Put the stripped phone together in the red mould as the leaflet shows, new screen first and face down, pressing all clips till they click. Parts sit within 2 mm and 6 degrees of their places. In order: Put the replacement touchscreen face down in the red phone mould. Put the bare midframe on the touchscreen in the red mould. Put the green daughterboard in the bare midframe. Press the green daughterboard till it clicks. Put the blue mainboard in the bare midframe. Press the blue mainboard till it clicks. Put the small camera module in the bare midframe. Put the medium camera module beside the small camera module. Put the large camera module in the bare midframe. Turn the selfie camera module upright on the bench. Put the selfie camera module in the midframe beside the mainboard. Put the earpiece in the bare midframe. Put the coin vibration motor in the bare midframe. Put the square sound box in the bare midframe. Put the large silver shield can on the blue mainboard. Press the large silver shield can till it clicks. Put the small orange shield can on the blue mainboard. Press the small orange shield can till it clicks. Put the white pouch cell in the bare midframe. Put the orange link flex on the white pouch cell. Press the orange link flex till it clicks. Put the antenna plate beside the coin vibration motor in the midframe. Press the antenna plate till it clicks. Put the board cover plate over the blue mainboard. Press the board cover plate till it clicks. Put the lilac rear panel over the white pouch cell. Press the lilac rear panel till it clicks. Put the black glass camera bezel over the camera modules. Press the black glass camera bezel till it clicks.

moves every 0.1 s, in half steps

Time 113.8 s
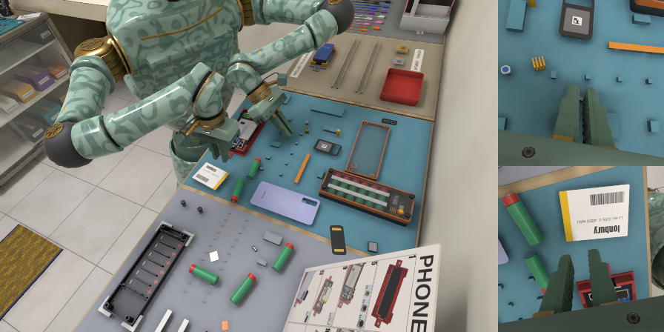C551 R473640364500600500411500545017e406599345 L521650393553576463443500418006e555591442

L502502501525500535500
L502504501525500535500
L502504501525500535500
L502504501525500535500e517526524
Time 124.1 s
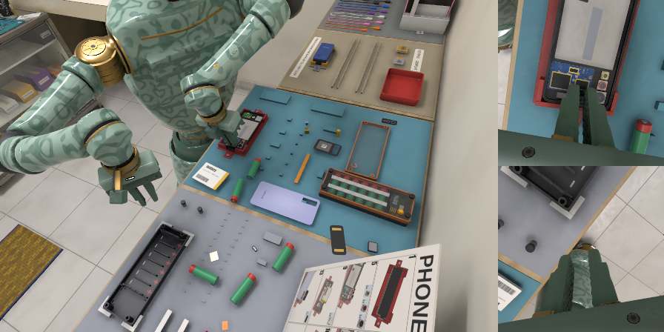C551 R432640336500600500408500460017e365608351 L480650389521596517589489456006e519569423

L496500507
hold
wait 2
L499498502500500500500
hold
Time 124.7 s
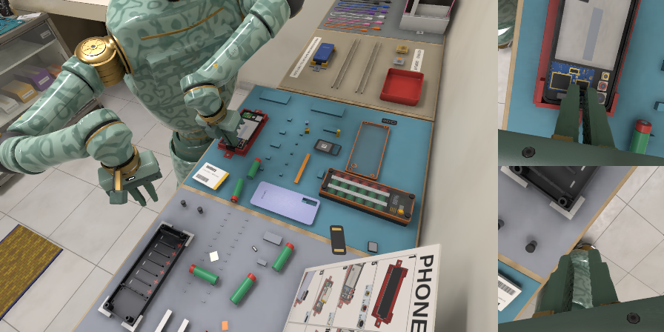C551 R432640336500600500408500460017e365608351 L480650389521596516589488456006e519569423

hold
hold
L499500502500500500510
L499500502500500500504
hold
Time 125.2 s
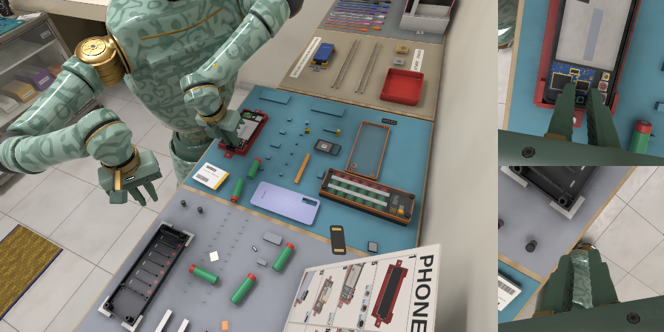C551 R432640336500600500408500460017e365608351 L480650389521596517589488456014e519569423

hold
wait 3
L499492502
L499482506502500501500
L499466506
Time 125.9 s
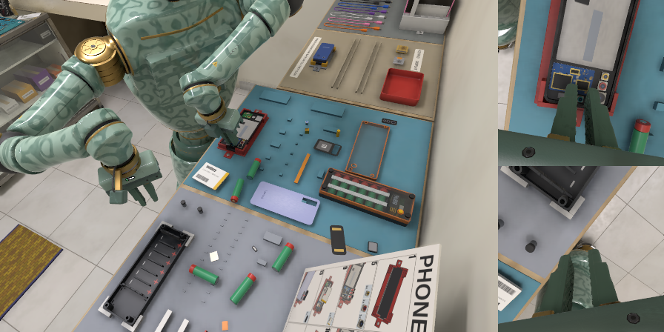C551 R432640336500600500408500460017e365608351 L480648390521596517589488456010e519568424

L499454502
L500450500
L500452500
L499466502
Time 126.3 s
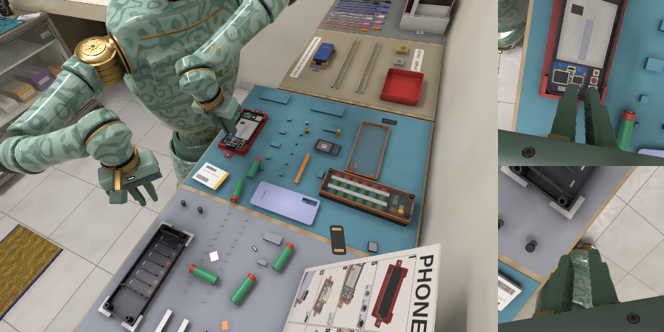C551 R432640336500600500408500460017e365608351 L480640390521596517589489456010e518562427

hold
hold
hold
hold
hold
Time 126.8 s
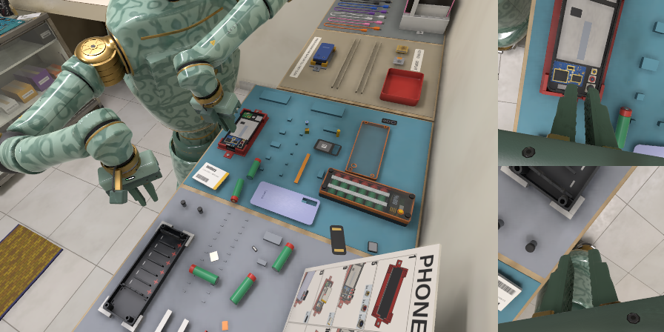C551 R432640336500600500408500460017e365608351 L480637390521596517589489456010e518562427

B502495505
B505485518
B511471534
B516459548
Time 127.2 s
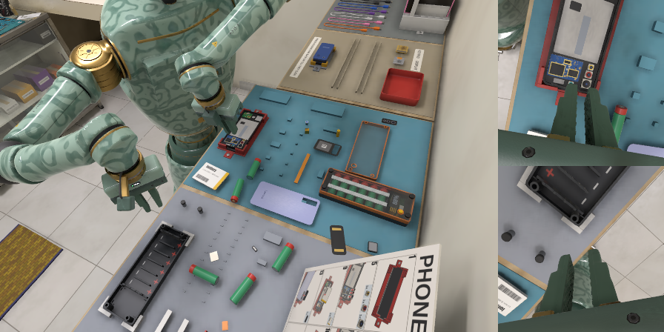C551 R437639329500600500411500454017e368608343 L481637387520596518592489462010e517562426

B520450558
B522445565
L500498500 B523443568
B523444567
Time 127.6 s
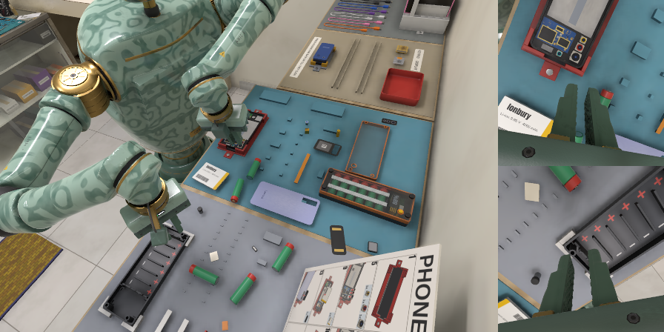C551 R452640312500600500421500438017e382608313 L485637376516596522597489480010e513562423

B520450560
B516458549
B511470535
B507483520
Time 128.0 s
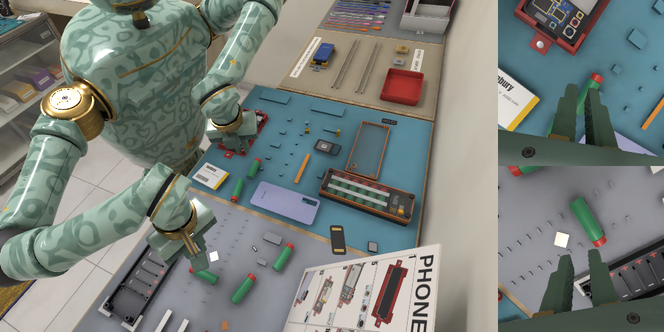C551 R464640302500600500430500429017e397607292 L489637370513596524599489492010e510562419

B502492509
B499491511
B498481522
B499469534
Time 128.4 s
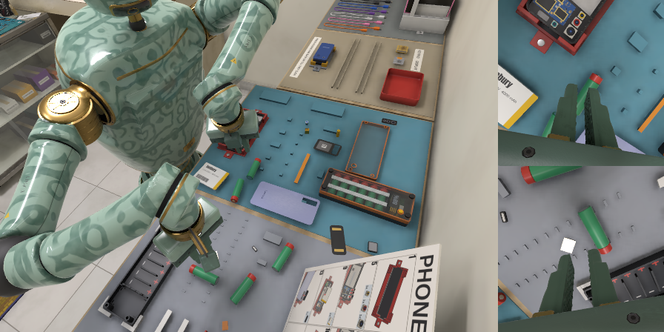C551 R468639301500600500434500425017e401607287 L489637370511596524599489498010e508561419

B499460544
B499453552
B499450557
B499448560
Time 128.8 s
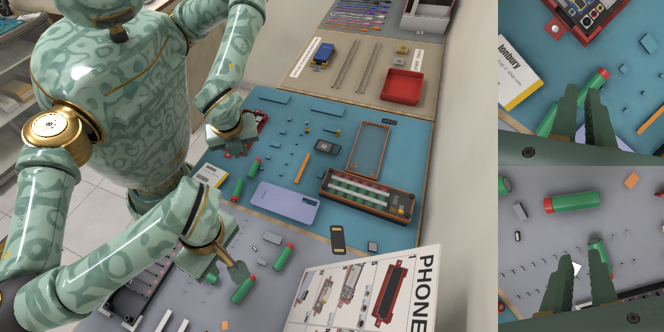C551 R478640294500600500446500416017e412608271 L487637366508596526598489513010e499562418

B499448559
B499451555
B499457549
B499465540
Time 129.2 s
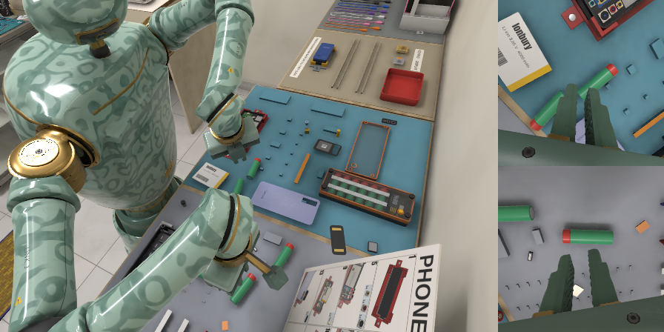C551 R488640290500600500460500408017e427608257 L486637362503596527595489528010e489562416

B499474529
B499485517
hold
hold
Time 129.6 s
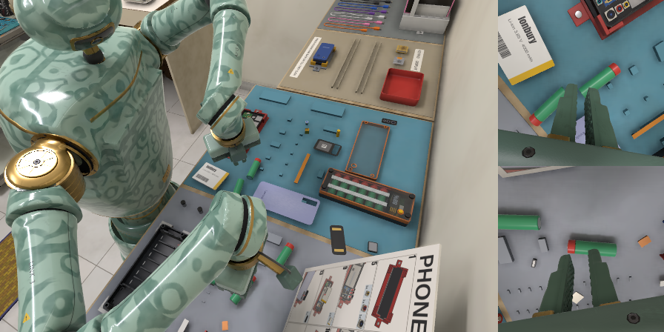C551 R491640289500600500464500407017e433608252 L486637361502596527594489533010e486562415

hold
hold
hold
hold
hold
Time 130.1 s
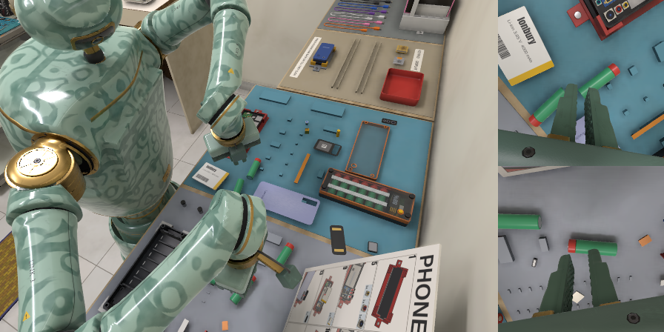C551 R491640290500600500464500407017e433608252 L486637362502596527594489532010e486562415

hold
Re496478495
Re492460494
Re488454492
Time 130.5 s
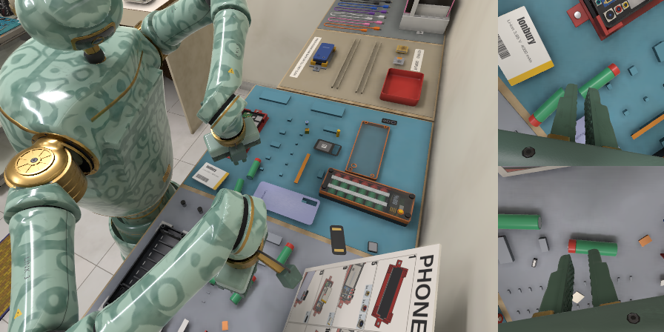C551 R491640290500600500464500407017e432603252 L486637361502596527594489532010e486562415

Re491456495
R500498500e494456499
Re492460498
Re495456502
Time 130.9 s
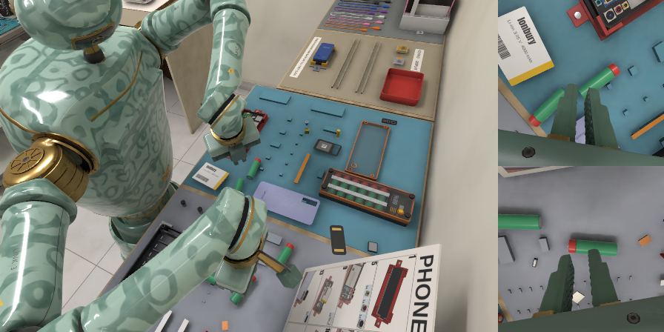C551 R491640289500600500464500407017e431594251 L486637362502596527594489532010e486562415

Re493460501
Re494454504
R499498502498500499500e497456505
R500496500e496454507 Le500500500
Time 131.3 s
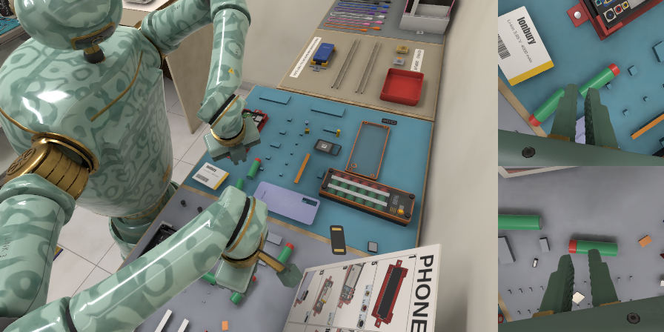C551 R491640290500600500464500407017e430585252 L486637361502596527594489532010e486561415

Re494456508
Re495466506
hold
hold
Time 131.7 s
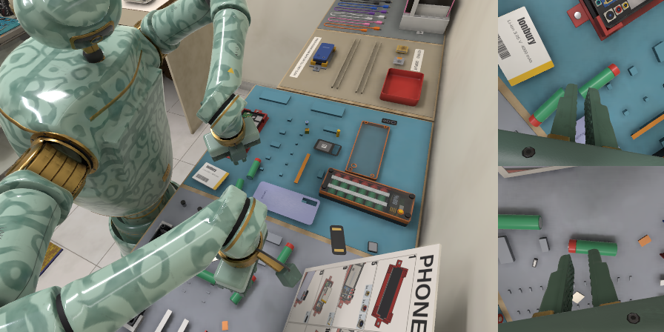C551 R491640290500600500464500407017e429578253 L486637362502596527594489532010e486561415

R500500500
hold
R498498504498502499500 L500498504
R499500520495512493500 L503500520494500499500
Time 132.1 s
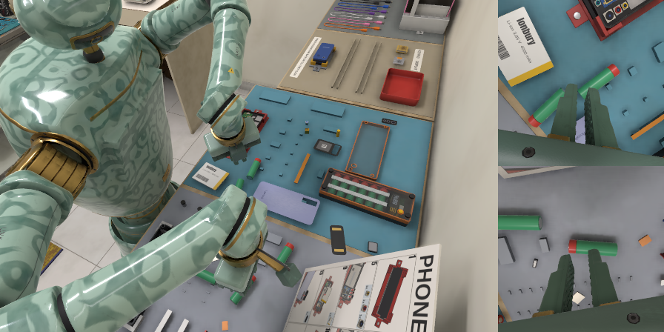C551 R491640290500600500463500407017e429578253 L486637362502596527594489532010e486561415

R501504538489524486500 L509504540488500501500
R500506561484540478500 L515506568481500502500
R500506574481550472500 L520506584477500502500
R499510576481550472500 L522506590476500503500
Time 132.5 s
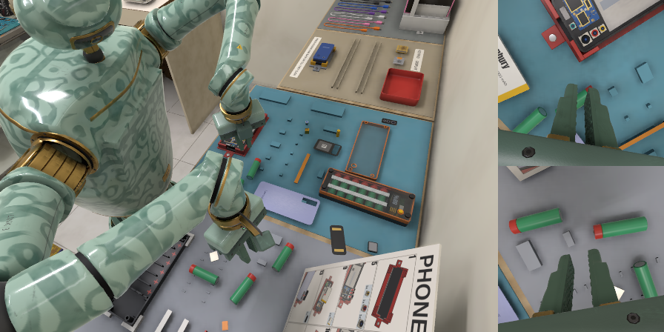C551 R491641303515598484436498423017e435573258 L490638377502599512594494534010e492562434

R498516566484544474500e565450562 L519506586479500503500
R497524541488530483500e552468551 L517504569481500502500
R497526519496516491500e532490530 L510502547488500501500
R499518506499508497500e516504508 L504500522495500502500
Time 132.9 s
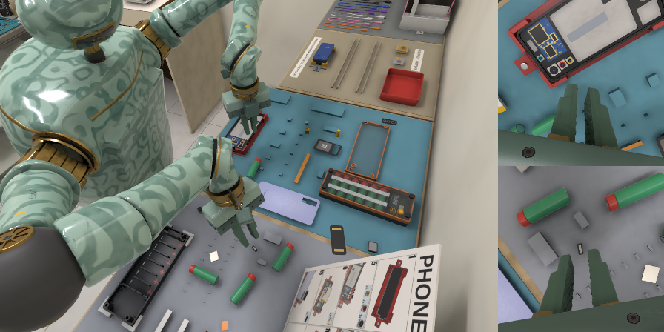C551 R491646310522594473423500436017e446566267 L493639389500600500594500534010e494567458

Re505500503
L500500500500500500500
hold
hold
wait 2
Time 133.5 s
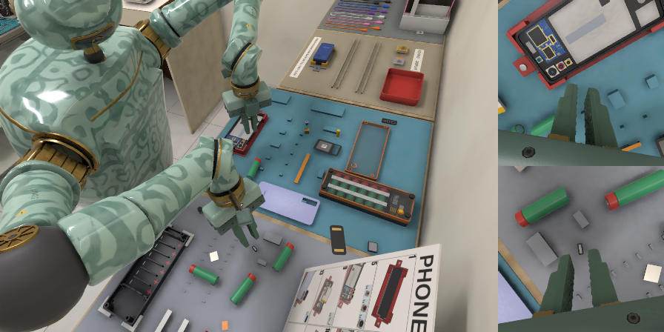C551 R492646310522594473422500437017e447566268 L493640390500600500594500534010e493567459

R498500499
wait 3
R498500499
R501504498
R501508498
R501510498500502500500
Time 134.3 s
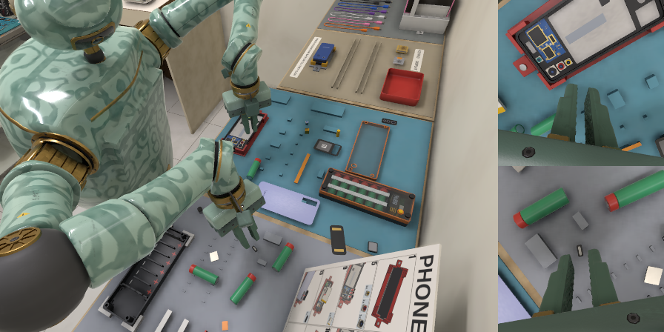C551 R492648310521594473422500437017e447567268 L493640390500600500594500534010e493567459

R501510498
R504508497500502500500
R504508497
R502510496500502500500
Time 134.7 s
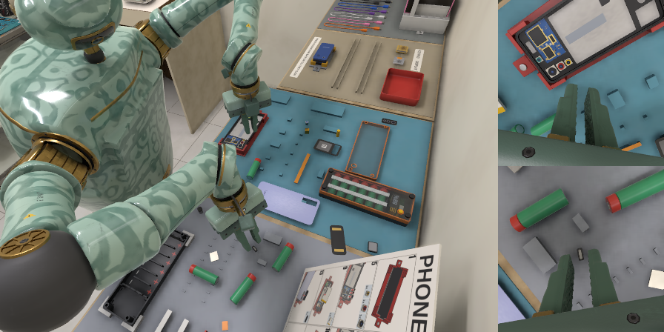C551 R492650309521594473421500438017e448568268 L493640390500600500594500534010e493567459

R501510498
R501508498e503514495
R501508498501502498500e502520492
R502510496e502520492
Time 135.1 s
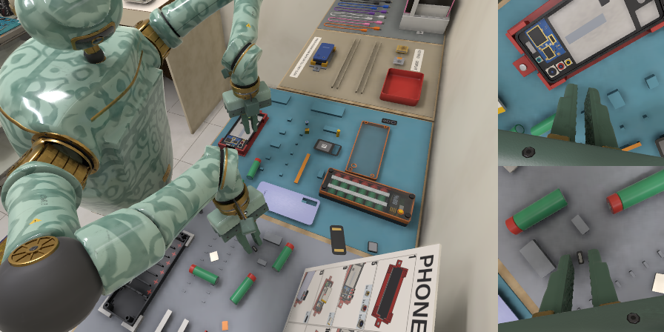C551 R493652309521594473421500439017e448571267 L493640390500600500594500534010e493567459

R501510498e503516495
R500508500e504514497
R500510500
R500510500
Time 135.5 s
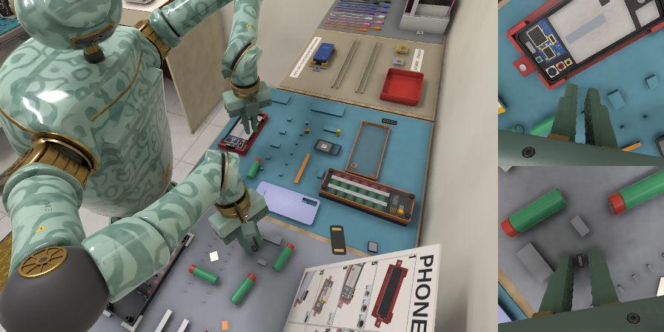C551 R493654309521594473421500439017e449574266 L493640390500600500594500534010e493567459

R500498500
hold
hold
R497500501
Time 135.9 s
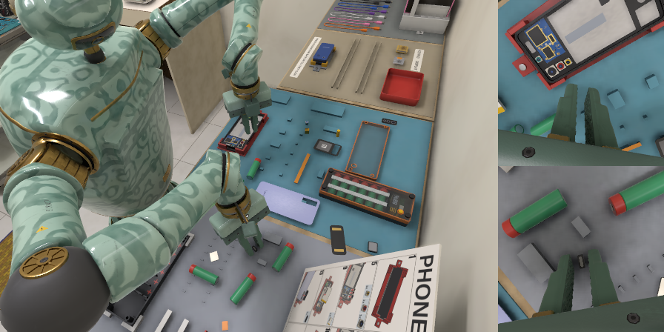C551 R493654308521594473421500439017e449574266 L493640390500600500594500534010e493567459

hold
hold
R497498501499502502500
R497498501499502502483
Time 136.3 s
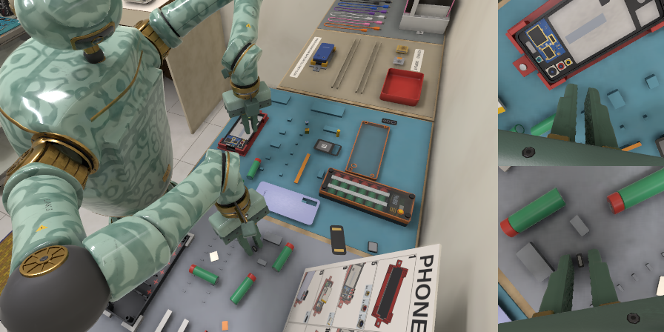C551 R493654309520594472420500440017e449574266 L493640390500600500594500534010e493567459

hold
R500498500
hold
hold
hold
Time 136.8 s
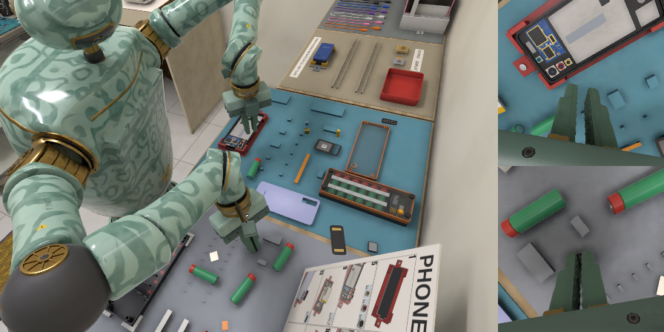C551 R493653309520594472420499440005e449573267 L493640390500600500594500534010e493567459

R497474501 L504500527500514500500
R497450505 L509500556500528500500
R494440526501496503500 L513498590500542500500
R488450550504492506500 L516498609501554498500
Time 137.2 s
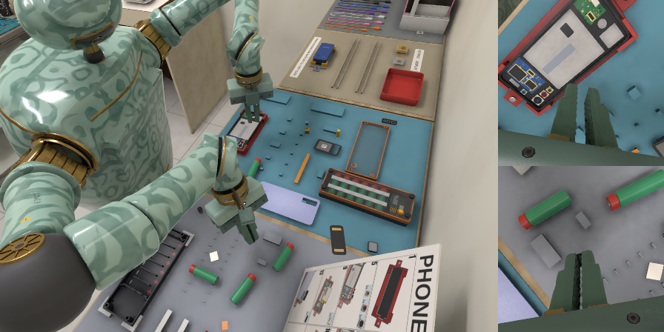C551 R492644312520594474421499438005e448569267 L495640403500600499599500511010e491571471

R482470583505486512500 L521500618503560499500
R474490608506484514500 L522500621503560499500
R471500618506482514500 L520500620502558501500
R470502621508480515500 L519500613502556501500
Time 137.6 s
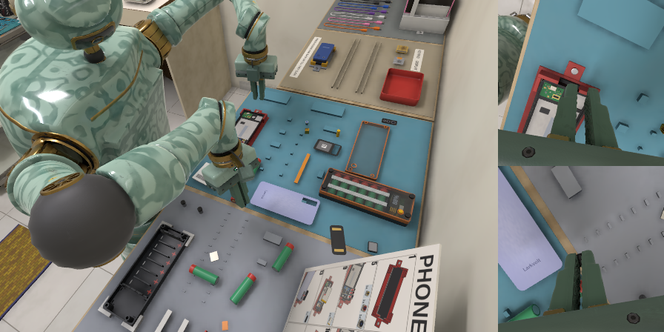C551 R488642331514597478428495431005e457563280 L499640425500600499596500473010e480581495

R471500620508480515500 L515500590504546500500
R471500620508480515500 L509498565503532499500
R471502620507482517500 L505498534503518499500
R471502620507482517500 L501500512
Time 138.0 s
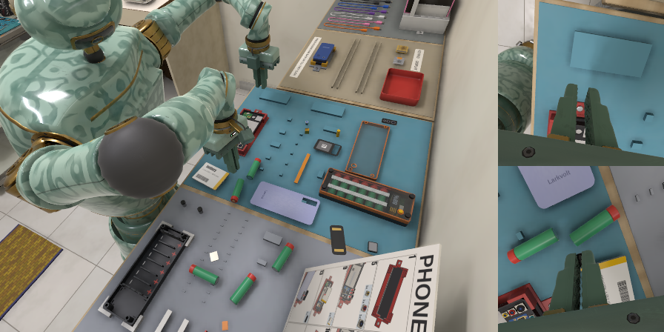C551 R482642359504599484441490420005e467562299 L502640439500600500586500450010e471586504

R471500620505480516500
R470500617505480516500
R472504604504484513500
R477512585505486512500
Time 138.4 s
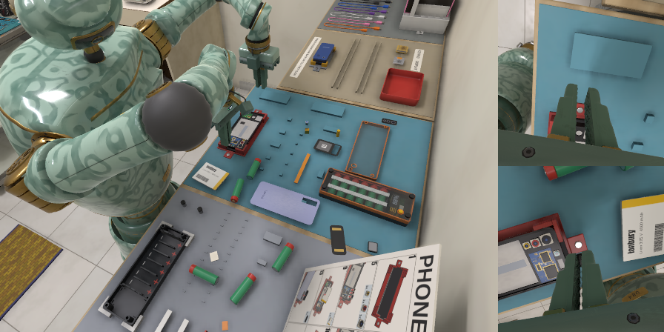C551 R477642380496599486452486413005e474565320 L501640439500600500586500450010e471586504

R486522554
R495528527503496504500e510522525
R500520509e504510511
hold
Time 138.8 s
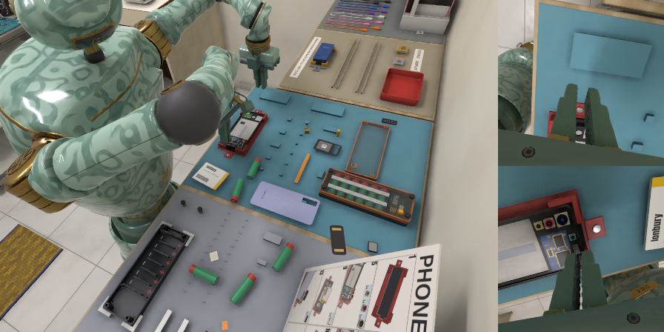C551 R476647387493599487456486411005e476570327 L502640439500600500586500450010e471586504

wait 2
R498500499
hold
R500502500
R503504499
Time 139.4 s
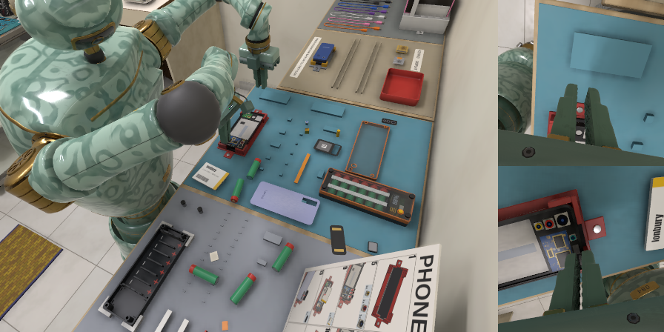C551 R476648387493599488456486411005e476570327 L502640439500600500586500450010e471587504

R505506498
R505508498
R503508499
R500506500
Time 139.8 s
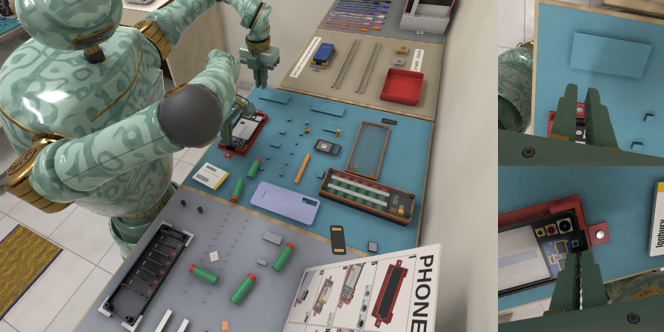C551 R477649387493599487456486411005e476571327 L502640439500600500586500450010e471587504

R497506501
R497506501
R502504501
R504504502
